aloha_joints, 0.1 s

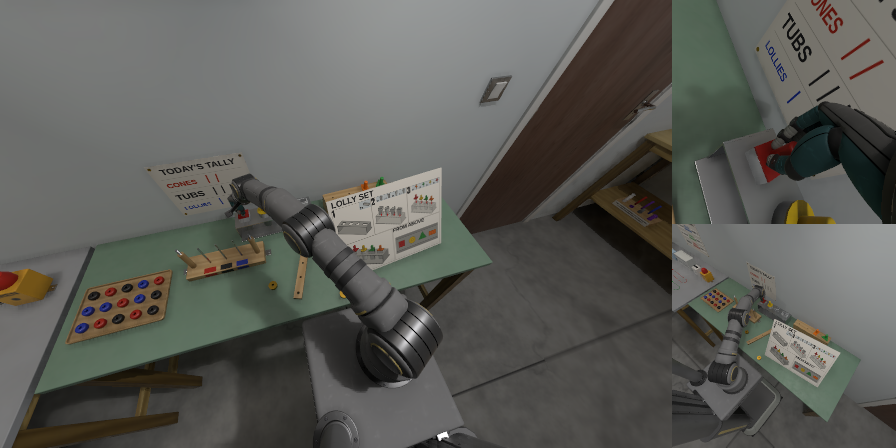R joints -29 67 -1 45 9 31 -10, 623 343 113, -1 2 -100, 83 55 0, 7, tips 13 30 104, 18 48 104, 3 51 104. Torso joints 593. Base. Camera 10 140 757, 58 -16 -80, -26 -97 0
[-0.514, 1.173, -0.016, 0.782, 0.150, 0.544, -0.166, 0.09, 0.013, 0.030, 0.104, 0.018, 0.048, 0.104, 0.003, 0.051, 0.104, 0.593, 0.000, 0.000, 0.000]

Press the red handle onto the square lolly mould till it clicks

[-0.515, 1.171, -0.017, 0.780, 0.150, 0.553, -0.164, 0.00, 0.013, 0.046, 0.097, 0.017, 0.041, 0.101, 0.004, 0.043, 0.101, 0.593, 0.000, 0.000, 0.000]
